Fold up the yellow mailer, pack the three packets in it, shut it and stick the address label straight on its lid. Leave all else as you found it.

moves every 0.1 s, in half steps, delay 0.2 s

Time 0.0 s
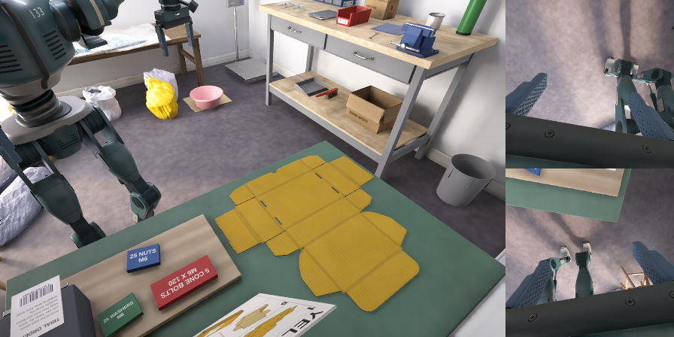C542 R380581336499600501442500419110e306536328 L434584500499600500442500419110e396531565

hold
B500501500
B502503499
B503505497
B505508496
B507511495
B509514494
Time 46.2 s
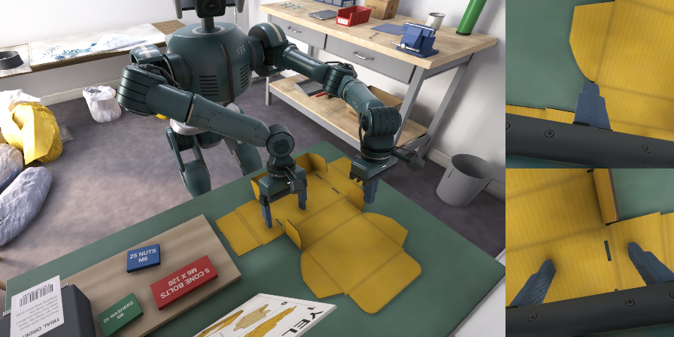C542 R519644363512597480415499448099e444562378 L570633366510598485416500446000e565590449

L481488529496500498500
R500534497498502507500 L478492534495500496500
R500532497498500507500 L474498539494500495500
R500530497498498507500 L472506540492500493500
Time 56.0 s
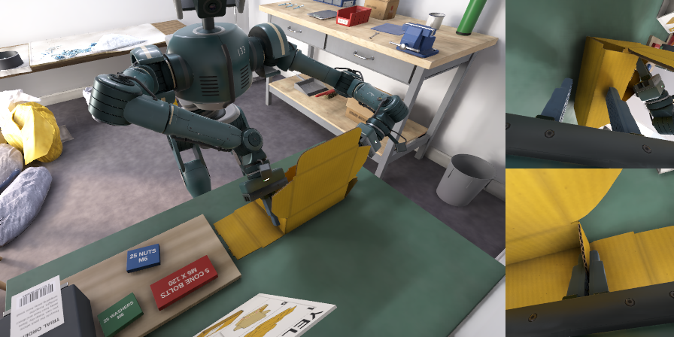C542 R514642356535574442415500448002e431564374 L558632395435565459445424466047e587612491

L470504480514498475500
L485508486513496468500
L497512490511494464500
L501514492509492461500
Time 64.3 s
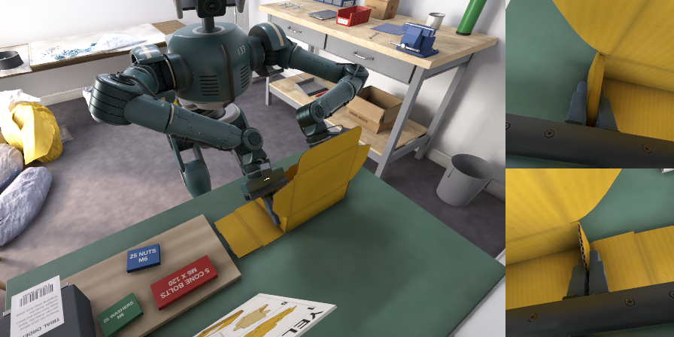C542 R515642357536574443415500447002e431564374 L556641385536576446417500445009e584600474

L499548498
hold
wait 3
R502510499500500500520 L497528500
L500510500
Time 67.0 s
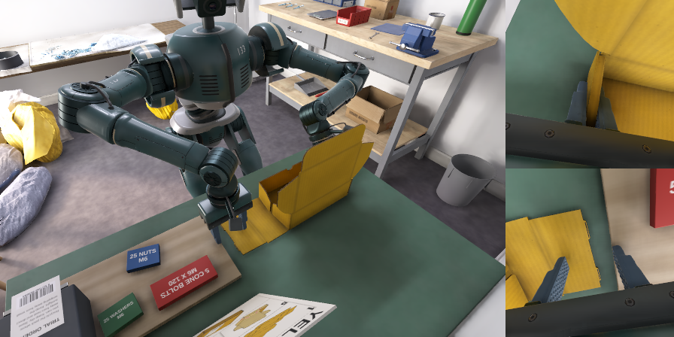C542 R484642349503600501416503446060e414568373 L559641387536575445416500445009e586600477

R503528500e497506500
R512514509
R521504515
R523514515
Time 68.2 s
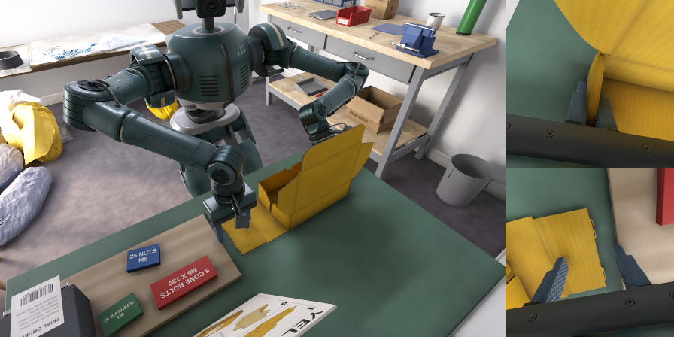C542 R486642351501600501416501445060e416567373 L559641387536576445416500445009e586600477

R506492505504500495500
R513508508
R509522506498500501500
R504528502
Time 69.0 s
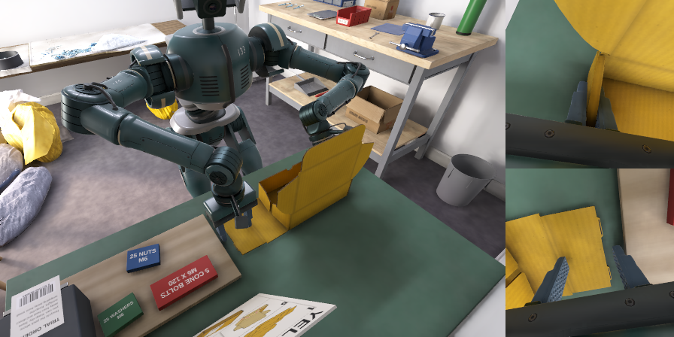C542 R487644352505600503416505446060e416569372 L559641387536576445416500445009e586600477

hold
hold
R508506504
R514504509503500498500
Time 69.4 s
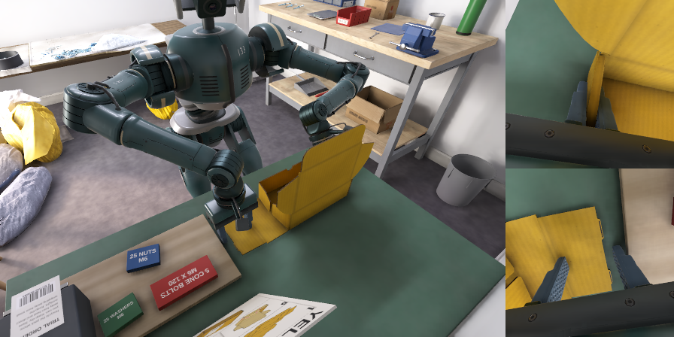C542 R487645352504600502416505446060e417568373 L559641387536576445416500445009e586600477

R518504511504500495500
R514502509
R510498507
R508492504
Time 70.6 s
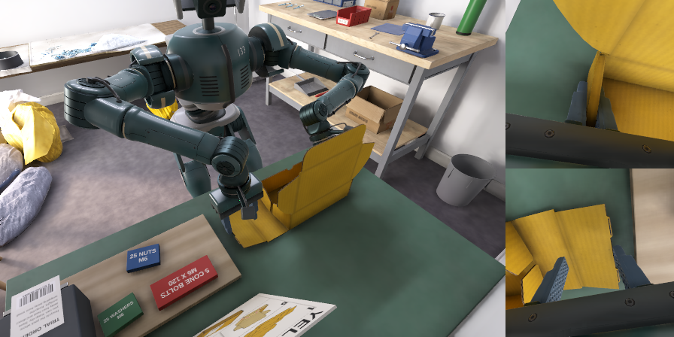C542 R491638354505600503416506446062e418566373 L559641387536576445416500445009e586600477

R527476517
R529478519
R531482519
R534488522
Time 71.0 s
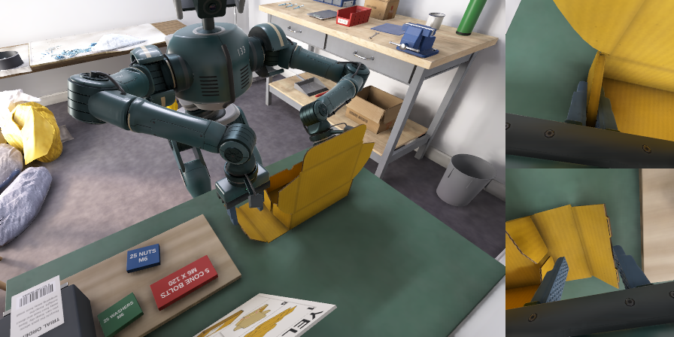C542 R496632357505600503416506446061e421563374 L559641387536576445416500445009e586600477

R533492521
R522496513502500496460
R483496487507500490460
R442496461513500483460e421514494
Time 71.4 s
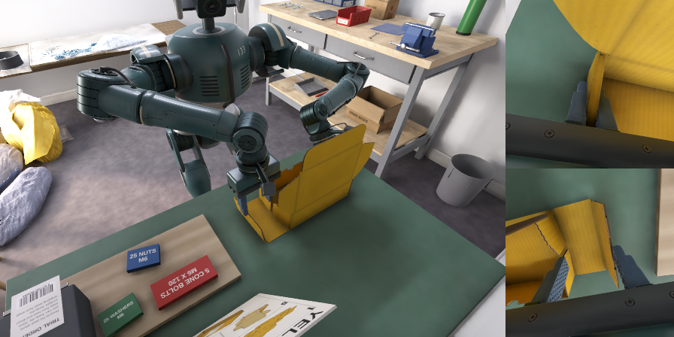C542 R501629361505600503416506446060e425561375 L559641387536576445416500445009e586600477

R418496446515500479460
R419498448513500478463
R436514460517500475500
R453526470517500475500
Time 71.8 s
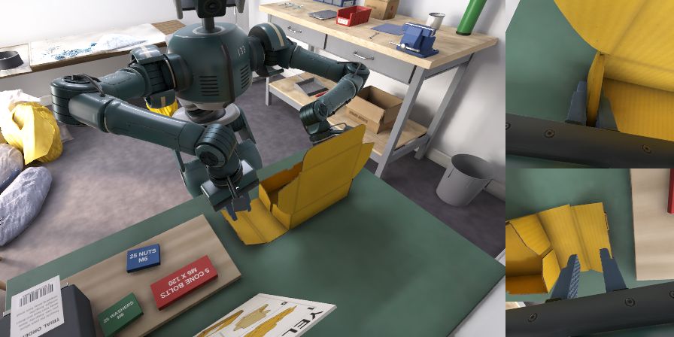C542 R489628353517598512418521447024e412564374 L559641387536576445416500445009e586599477

R475522483510500483500
R492508493
hold
hold
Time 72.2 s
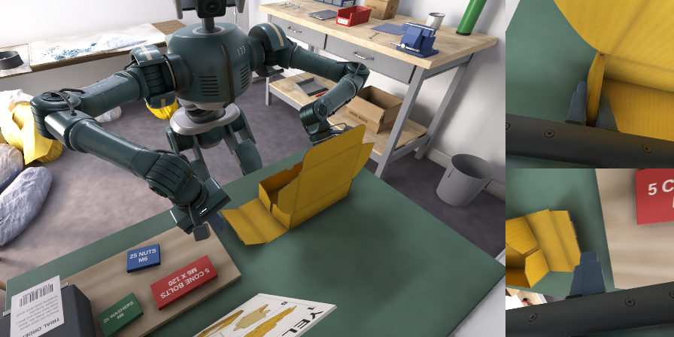C542 R480632347532593520422538450000e399572374 L559641387536576445416500445009e586599477

hold
hold
hold
R501502502
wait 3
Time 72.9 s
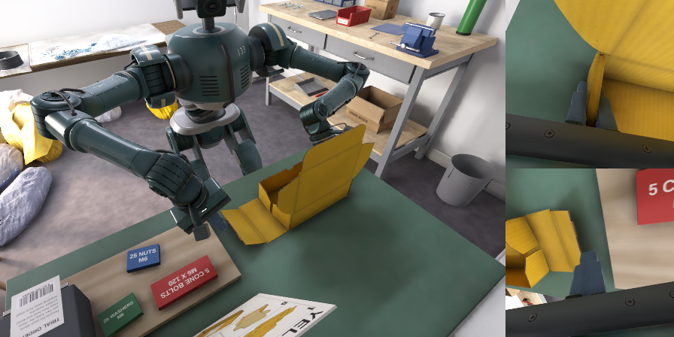C542 R481632348531593520422537450000e399573374 L559641387536576445416500445009e586599477

R502538499506500491500
R507572502513500481500
R523564515517500475500e495546496
R545532527517500473500e505528496
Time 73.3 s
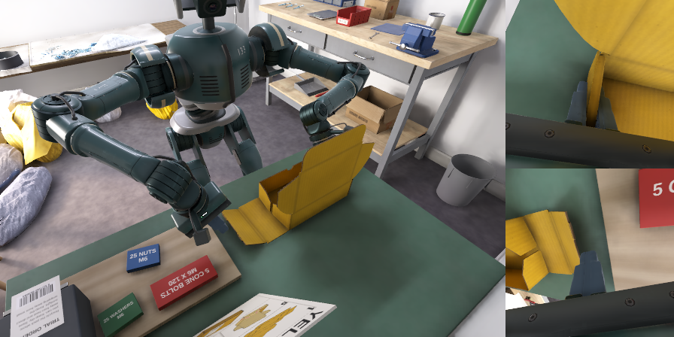C542 R481637348536591523424542451000e398574374 L559641387536576445416500445009e586599477

R552510534513500478500e509520496
R547502530511500484510
R539498526509498486508
R534504522511498484520
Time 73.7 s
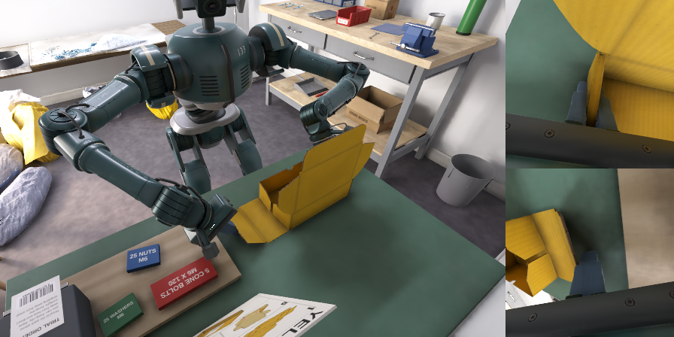C542 R489642353551580532433560457000e398582373 L559641387536576445416500445009e586599477

R529504523514498482500
R531496525515498479526
R533490525513498483500
R523482515509502488524
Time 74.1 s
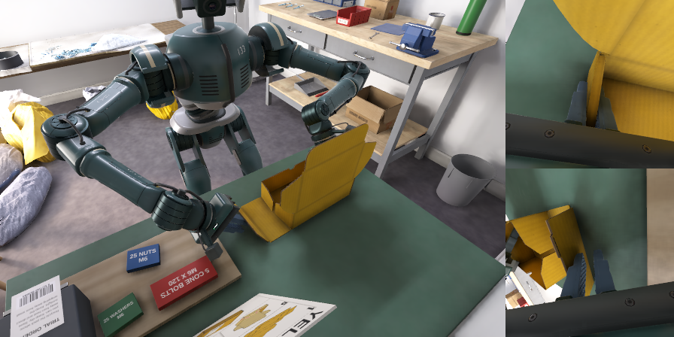C542 R494641356560570539441571462018e398586373 L560641387536576445416500445009e586599478

R529478519506500491500
R535476524
R539476526500498500500
R539478526496500505500
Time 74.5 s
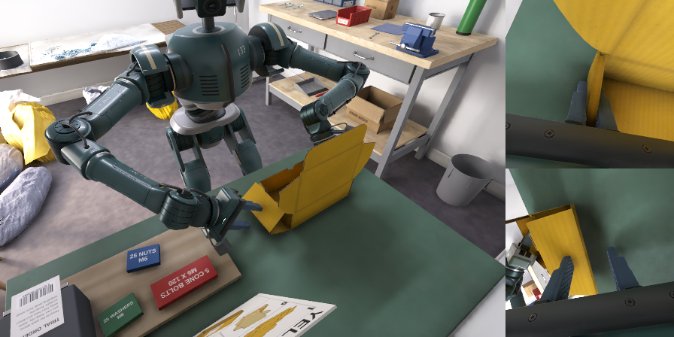C542 R501636360566562542448578467046e400588373 L560641387536576446417500445009e586599478

R539484526493500510500e532468493
R539488526490500517500
R539494523487500519500
R535500521484500522500
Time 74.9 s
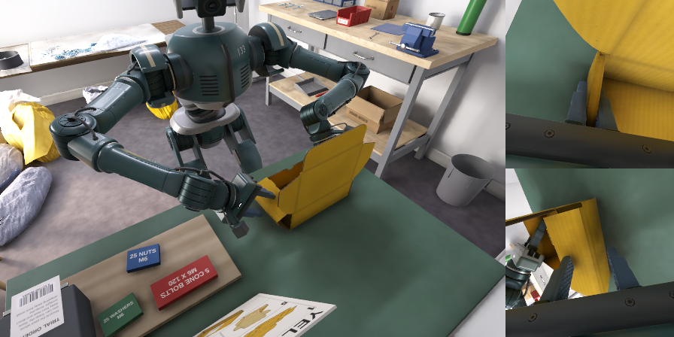C542 R508632365563567541444575464047e404584372 L559641387536576446416500445009e586599478

R525506514479504525500
R515510504475506526500
R510512497471508524500
R510512493467508522500e542442514
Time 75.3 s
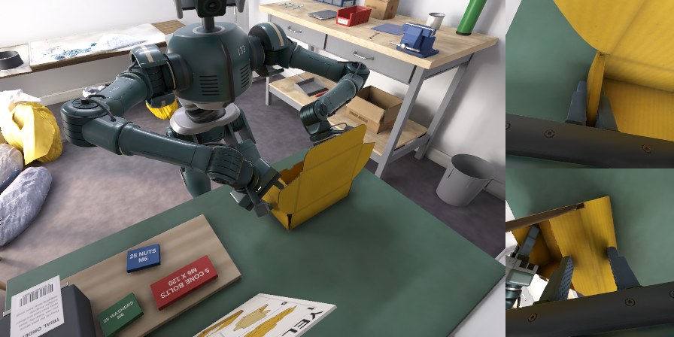C542 R514632369548583527430555455047e416573372 L559641387536576446416500445009e586599477

R507512492465508521500
R508514491465510516500
R508516491461510511500
R510514490459508508500
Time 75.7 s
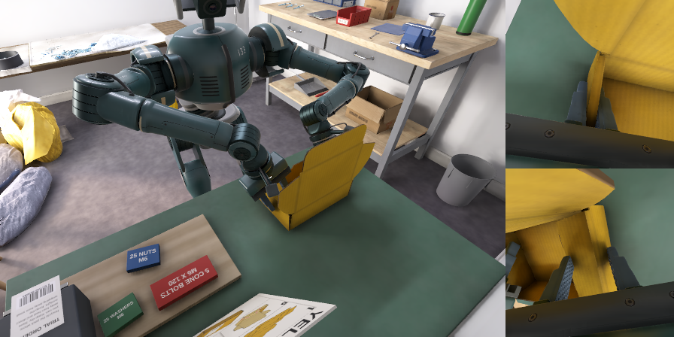C542 R516634368537593505421534449047e422564374 L559641387536576446417500445009e586600477

R509512488458506504500e539468519
R509512488460506500500e528494507
R508514487459506498500e526508501
R509512486460504497500e524514499
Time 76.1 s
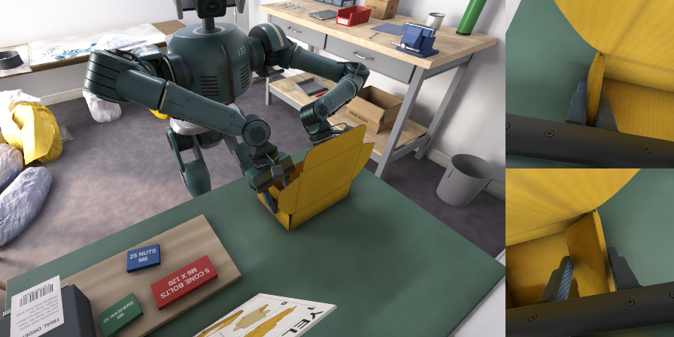C542 R518637366532590471417512446047e432554378 L559641387536576446417500445009e586600477

R509506486462502493500e519520496
R508504487468502491500e516520495
R506502491481502494500
hold
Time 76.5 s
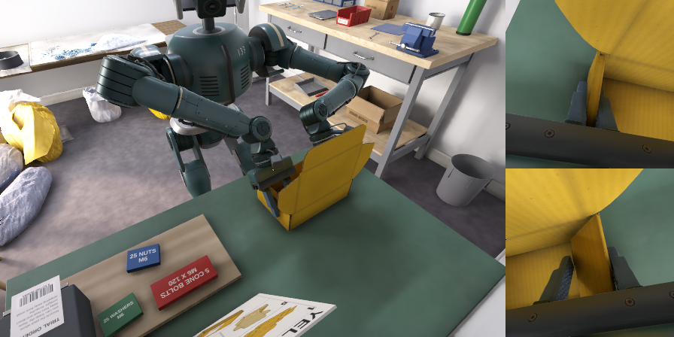C542 R519639363534579450416502445047e436557378 L559641387536576446417500445009e586600477

hold
R502500499499500498500
hold
hold
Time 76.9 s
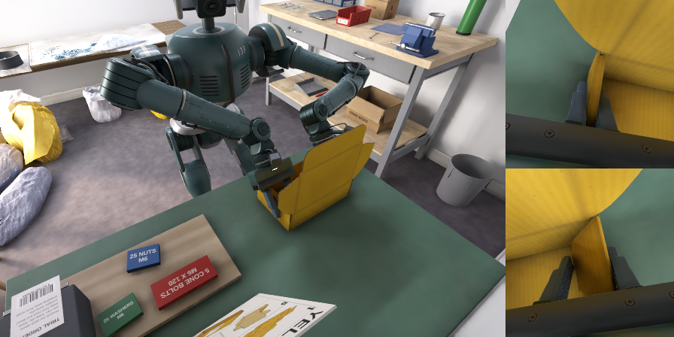C542 R519639363536576445416500446047e437558378 L559641387536576446417500445009e586600477

R498502494500500500492
R494502489500500500490
R492502489500500500490
R490502490498500501468
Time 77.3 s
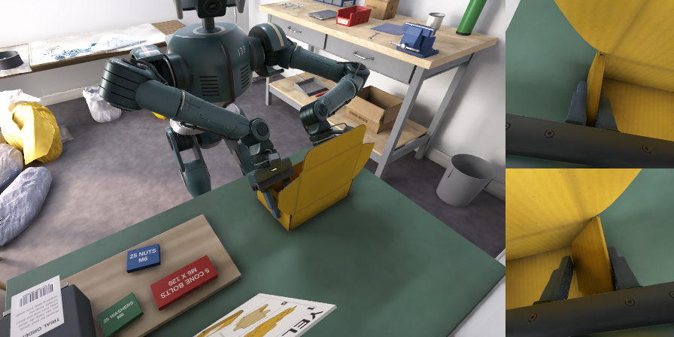C542 R519639362536575445416501445043e437558378 L559641387536576446417500445009e586600477

R488502491
R491502492
R494506495
R498508497
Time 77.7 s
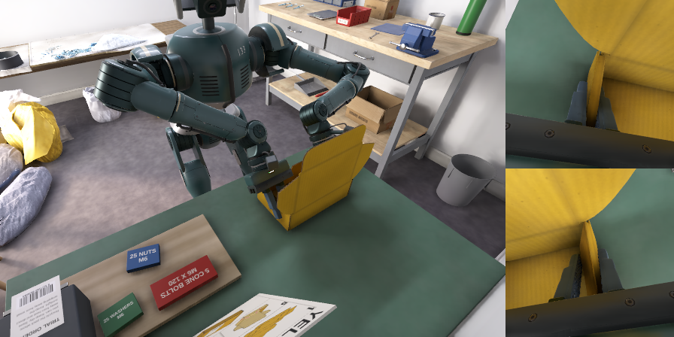C542 R517639360536575445417500445020e435558377 L559641387536576445416500445009e586600477

R500516500
R501526502e504524492
R503534500501502502496e504536489
R503542500e507538490
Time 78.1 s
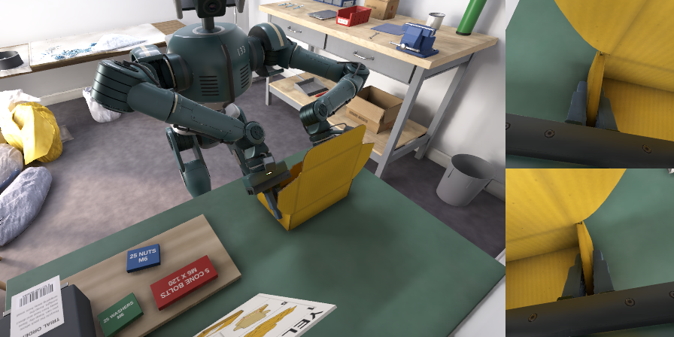C542 R516639360537575445417500445009e433560376 L559641387536576446417500445009e586600477

R502544503e508532491
R502546503
R502546503
hold
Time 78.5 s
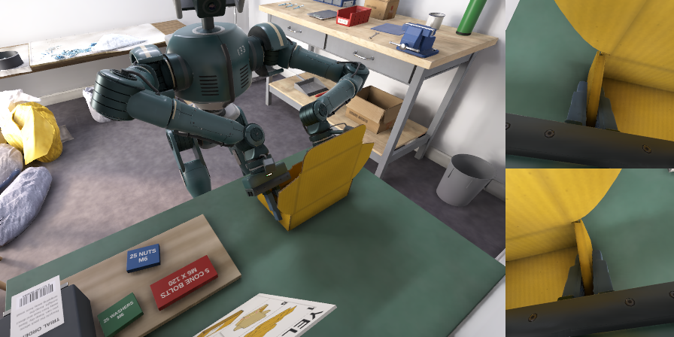C542 R516641360537575445416500445009e432563375 L559641387536576446417500445009e586600477

R503542500501500502509
hold
hold
hold
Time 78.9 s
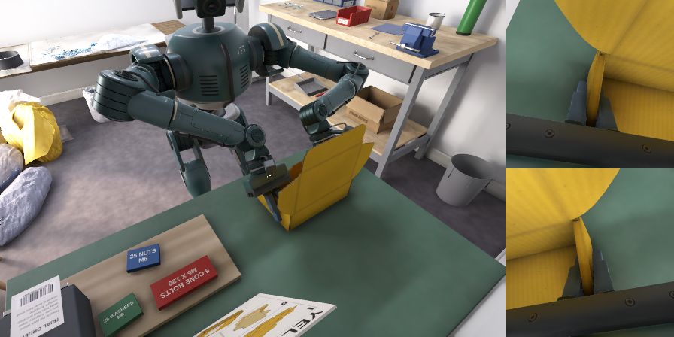C542 R516642360536576446416500445010e433563375 L559641387536576446417500445009e586600477

R504532499
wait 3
R504514499495500496525 L502504499499502498526
R503492500496500498530 L500496500503502500531
R496460505506500505500 L496466508513502508500
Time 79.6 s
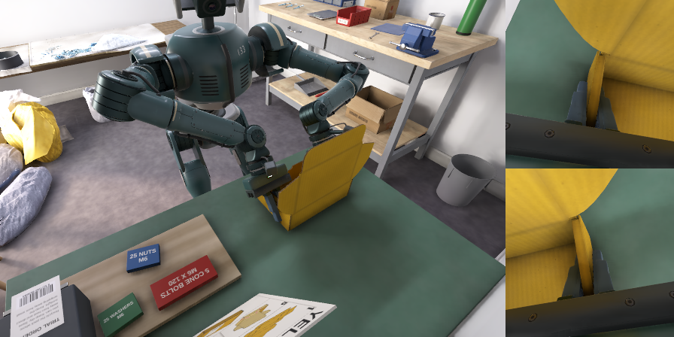C542 R516642360535577447416500445010e433563375 L559641387536576446417500445009e586600477

R488430511517502513500 L491430519522500516533
R479420518523506515500 L491410529527500520500
R470430517528510514540 L499412536526500518500
R453448510528528507500 L515422544519500513500
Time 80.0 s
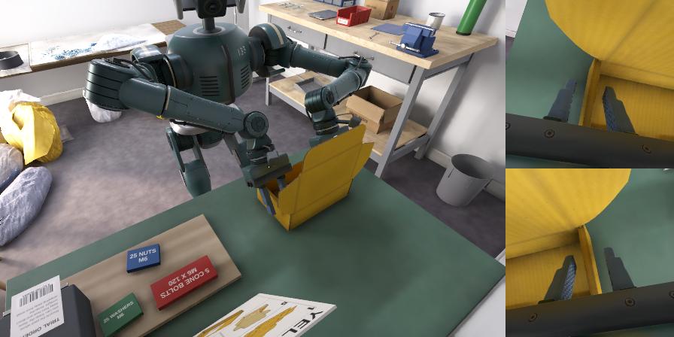C542 R514632362529584454416500446040e430557377 L558631390529584455417500445042e586595476

R432464503524546499500 L531434552513500508500
R423476497520556497500 L539440556509500506500
R423482490519558496500e448488506 L540442558506500505500
R426486477519558496500 L542442556506500505500
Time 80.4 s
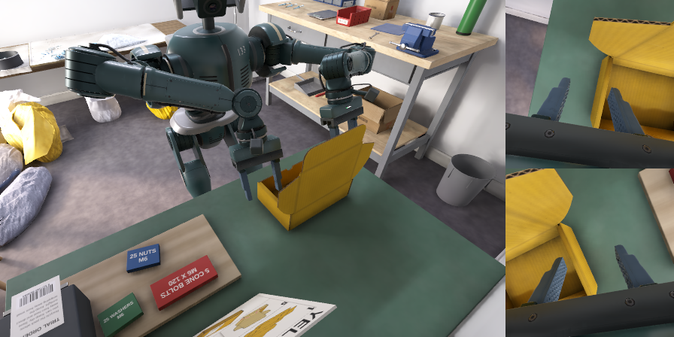C542 R501621363515593467404506474075e419551379 L563613401521592468416500445053e589584482

R428490463519560496500 L538446552505500504500
R434496444519560496500 L523468531504500502500
R441500430518558497500 L508490511
R445504419519558499500
